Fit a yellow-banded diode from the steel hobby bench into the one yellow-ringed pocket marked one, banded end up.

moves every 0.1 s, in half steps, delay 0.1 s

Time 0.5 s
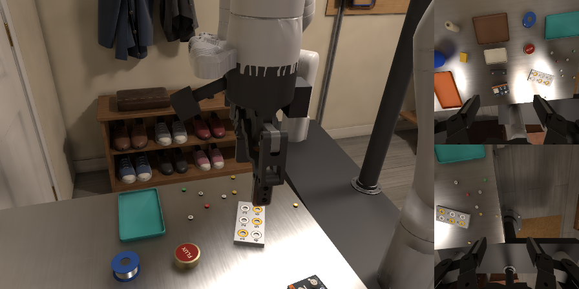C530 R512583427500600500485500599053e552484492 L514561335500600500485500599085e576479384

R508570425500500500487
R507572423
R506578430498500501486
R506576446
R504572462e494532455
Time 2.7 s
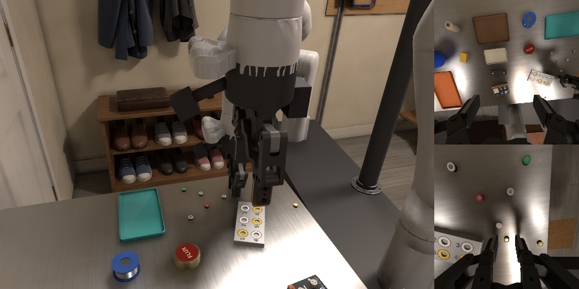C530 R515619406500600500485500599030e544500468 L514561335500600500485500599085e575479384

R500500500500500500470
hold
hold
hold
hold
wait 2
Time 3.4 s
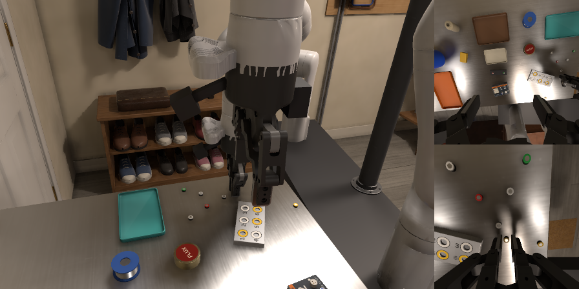C530 R515619406500600500485500599009e544500468 L514561335500600500485500599085e575479384

hold
hold
hold
R500488500
R498474496
R500454480
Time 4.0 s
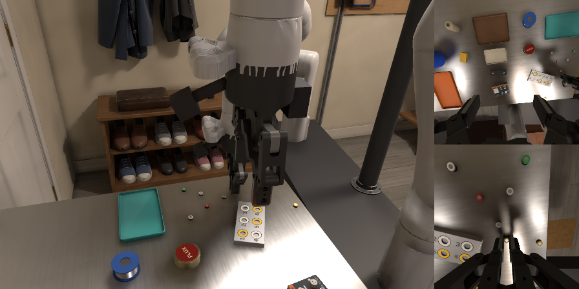C530 R514616405500600499485501599009e544499468 L514561335500600500485500599085e575479384

R504450462
R507466432
R505492413
R507504408
R507502408
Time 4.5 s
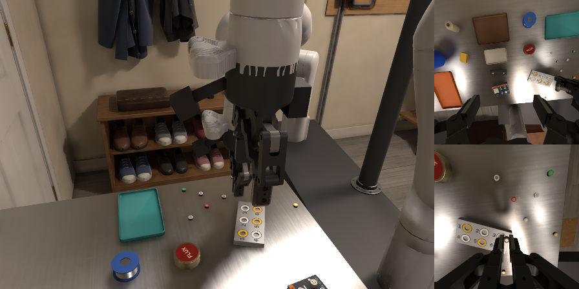C530 R516609387500600500485500599009e544509458 L514561335500600500485500599085e576479384

R505504418
R505512433
R502516454
R503520471
R499516487
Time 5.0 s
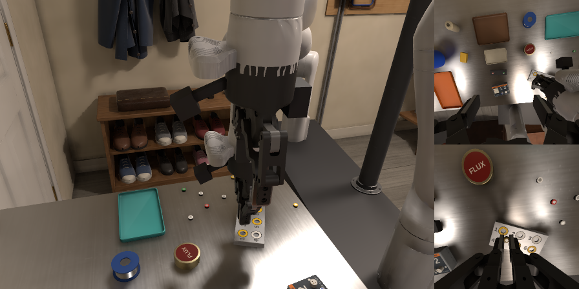C530 R517611371500600500485500599009e543525445 L514561335500600500485500599085e576479384

R498508496
hold
R500500500
hold
hold
hold
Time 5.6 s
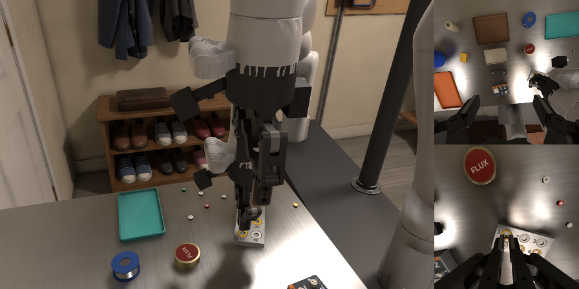C530 R517612371500600500485500599009e543525445 L514561335500600500485500599085e575479384

R500502500
R500506500
R500512500
R500516500
R500516500
R500512500
R500510500
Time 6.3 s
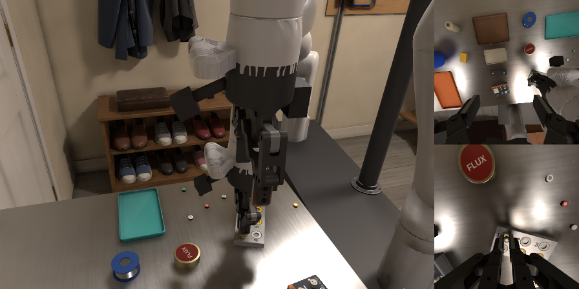C530 R517616371500600500485500599009e543526444 L514561335500600500485500599085e575479384

R500506500
R500504500
R500504500e508502494
Re507502495
hold
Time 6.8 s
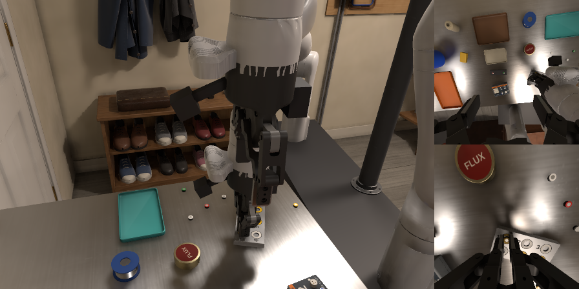C530 R517617371500600500485500599009e544526444 L514561335500600500485500599085e575479384

hold
R500502500500500500511
R500502500500500500517
hold
hold
hold
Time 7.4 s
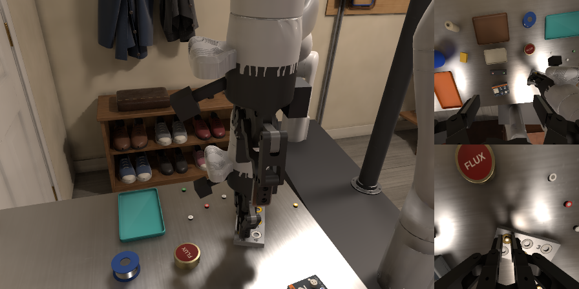C530 R517617370500600500485500599026e544526444 L514561335500600500485500599085e575479384

hold
hold
R500498500500500500519
R500488500
R500472500500500500529
R500444500
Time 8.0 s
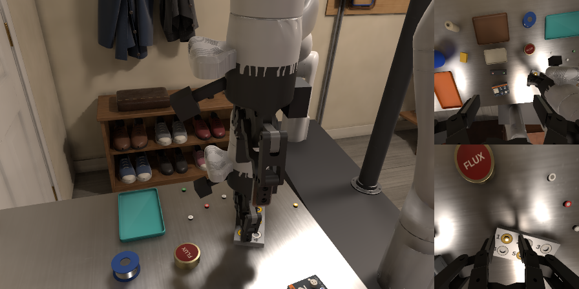C530 R517615371500600500485500599047e544526444 L514561335500600500485500599085e575479384

R499424498500500500533
R499418498
R501430502
R501456502
R500478500
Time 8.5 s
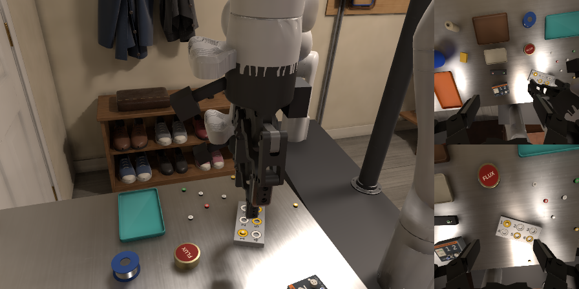C530 R517596371500600500485500599085e543525444 L514561335500600500485500599085e576479384

R500496500
hold
hold
hold
hold
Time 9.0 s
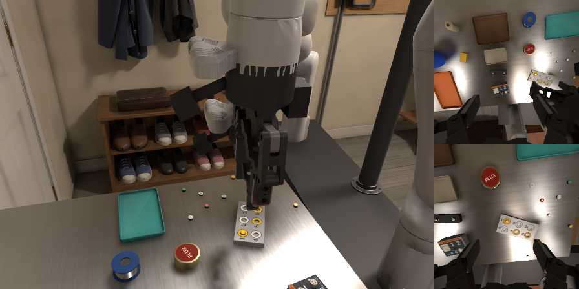C530 R517594371500600500485500599085e543527444 L514561335500600500485500599085e576479384

R500500500
hold
hold
hold
hold
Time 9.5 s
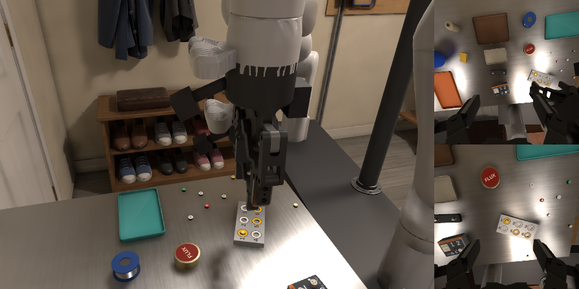C530 R517594371500600500485500599085e543527443 L514561335500600500485500599085e575479384

hold
hold
hold
hold
hold
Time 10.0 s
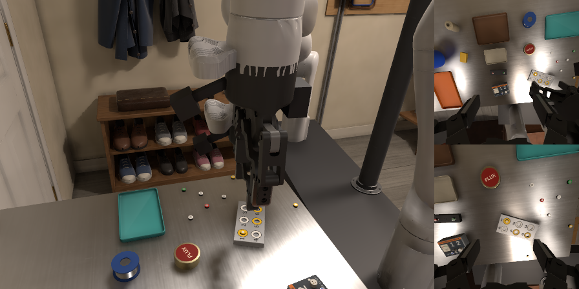C530 R517594371500600500485500599085e543527443 L514561335500600500485500599085e575479384

done
